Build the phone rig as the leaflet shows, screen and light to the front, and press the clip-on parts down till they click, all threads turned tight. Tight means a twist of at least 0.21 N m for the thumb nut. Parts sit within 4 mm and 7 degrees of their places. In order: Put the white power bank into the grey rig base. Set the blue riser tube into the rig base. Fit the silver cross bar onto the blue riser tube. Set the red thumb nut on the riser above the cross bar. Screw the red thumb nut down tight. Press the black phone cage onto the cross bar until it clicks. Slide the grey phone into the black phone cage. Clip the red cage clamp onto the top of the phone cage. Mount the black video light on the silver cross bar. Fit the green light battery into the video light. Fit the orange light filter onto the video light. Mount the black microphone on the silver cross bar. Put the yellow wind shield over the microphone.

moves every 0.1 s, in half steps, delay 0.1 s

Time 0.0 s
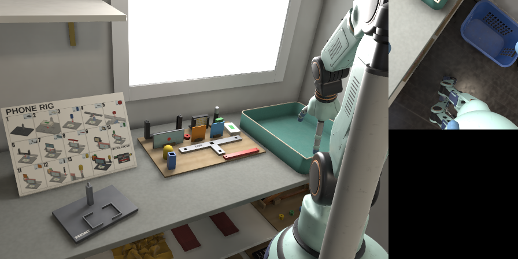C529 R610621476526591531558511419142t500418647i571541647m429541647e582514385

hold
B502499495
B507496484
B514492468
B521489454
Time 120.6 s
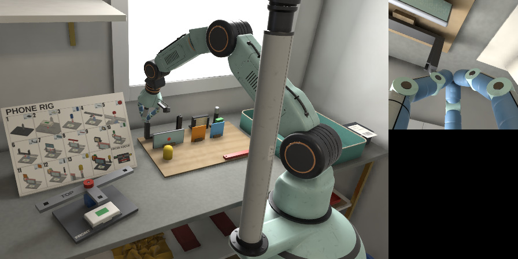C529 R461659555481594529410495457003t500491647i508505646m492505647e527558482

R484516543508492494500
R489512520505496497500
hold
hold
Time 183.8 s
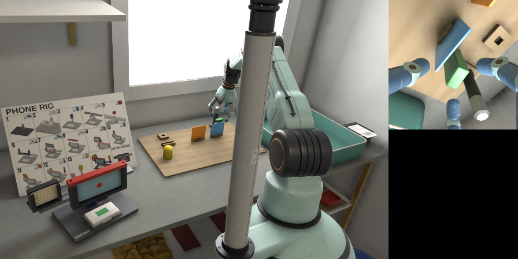C529 R547670590491599511441486580060t500462647i533519647m467519647e561570505

hold
R500500500
hold
Rt500490500
Rt500479500
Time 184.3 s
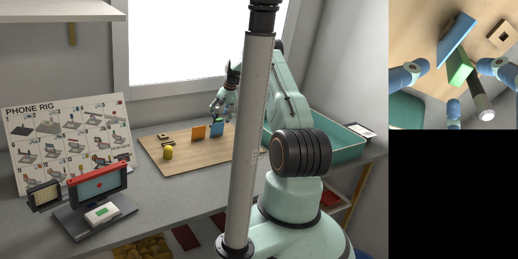C529 R547671591492599512442486580060t500462647i533519647m467519647e561570505

Rt500480500
Rt500479498
Rt500479496
Rt500479495
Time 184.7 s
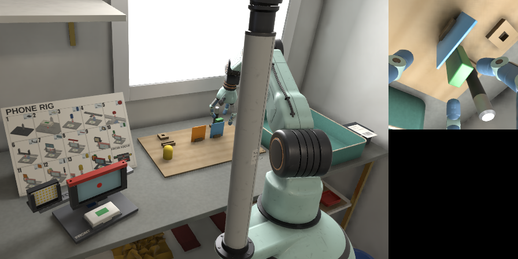C529 R547671591492599512442486580077t500437646i533519647m467519647e561570505

Rt500480494
Rt500485495
Rt500489496
Rt500492498
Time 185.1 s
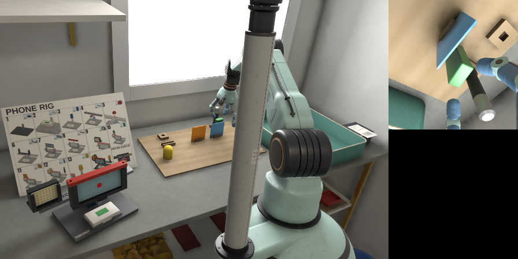C529 R547671591492599512442486580092t500414640i533519647m467519647e561570505

Rt500494498
Rt500494498
Rt500494498
R500502500t500496499
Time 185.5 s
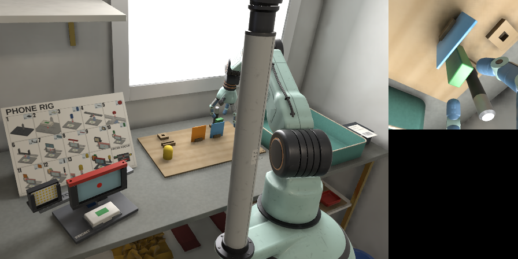C529 R547671591492599512442486580098t500405637i533519647m467519647e561570505

R502518500500498500500t500496499
R501534502500494500500t500495498
R501536502t500495497
R502526500t500494496
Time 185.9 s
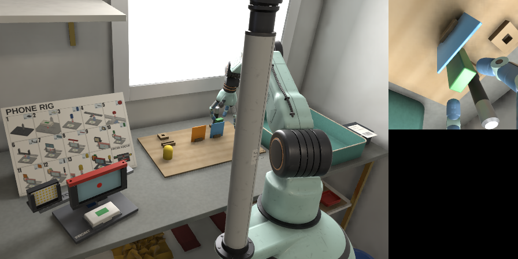C529 R547676591492599511440486578102t500399635i533519647m467519647e561574507

R500512500t500494496
hold
R500500500t500496498
Rt500496498
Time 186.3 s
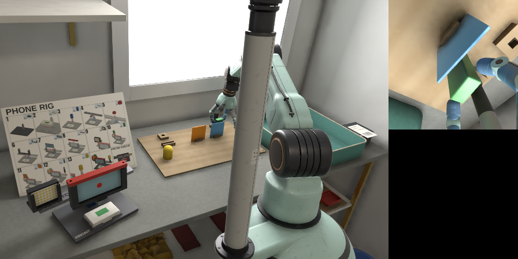C529 R547678591492599512440486578106t500392631i533519647m467519647e561575507

Rt500496496i494497500m506496500
Rt500493494i495497501
Rt500493493i495497501
Rt500497497i494497500m506497500
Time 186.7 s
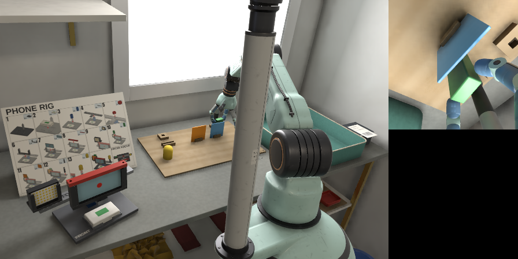C529 R547678591492599512440486578104t500386626i529517647m472516647e561575507

Rt500498498i493496499m506497500
Rm505497500
Rt500498498i493496499m507496499
Ri492497498m508496498
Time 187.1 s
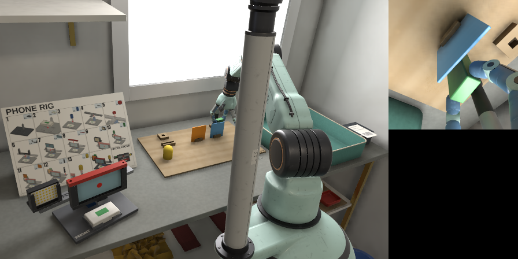C529 R547678591492599512440486578101t500383622i526514647m475514648e561575507

Ri491498498m509497498
Ri489499497m511498496
Ri487501496m512499496
Rm512500496
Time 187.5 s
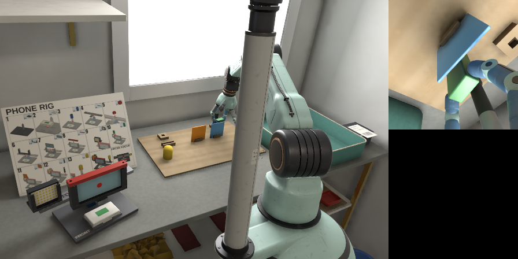C529 R547678591492599512440486578099t500382621i525513647m476512647e561575507

hold
R500498500
R500484500
R500470500
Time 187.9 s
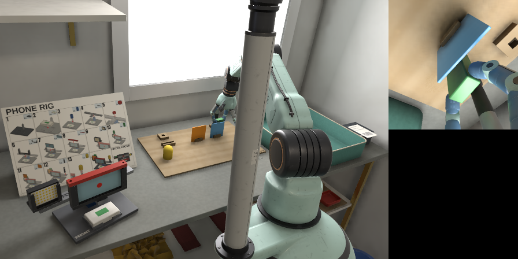C529 R547678591492599512440486578100t500382621i525514647m476513647e561575507

R500464500
R500468500
R500480500
hold
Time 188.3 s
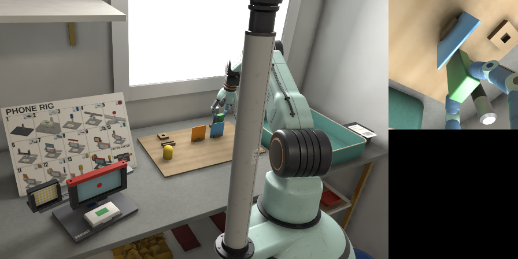C529 R547671591492599512440486578100t500382621i525514647m476513647e561570505

hold
R500480500
R499458498
R491440488
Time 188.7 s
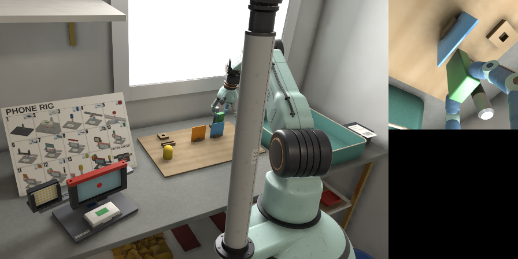C529 R547668591492599512440486578100t500382621i525514647m476513647e561568504

R479434475
R464440459500498500500
R451454445
R445468438498498500500
